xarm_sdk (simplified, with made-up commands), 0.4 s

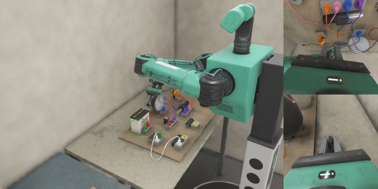R 683 -54 865, -10 82 -57, 99 12 1, 20. L 448 -144 1015, 51 -12 -85, 23 97 0, 22. Base. Camera -325 1123 1740, 60 -66 -46, -76 -65 -6
right.set_servo_cartesian([683.2, -53.8, 865.1, 179.5, -55.3, 97.3])
right.set_gripper_position(153)
left.set_servo_cartesian([447.6, -144.3, 1014.6, 179.8, 31.4, 166.5])
left.set_gripper_position(169)
base.move(0.0, 0.0, 0.0)

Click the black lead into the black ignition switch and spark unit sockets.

right.set_servo_cartesian([683.5, -53.8, 864.9, 179.6, -55.4, 97.2])
right.set_gripper_position(0)
left.set_servo_cartesian([447.8, -144.2, 1014.3, 179.8, 31.3, 166.6])
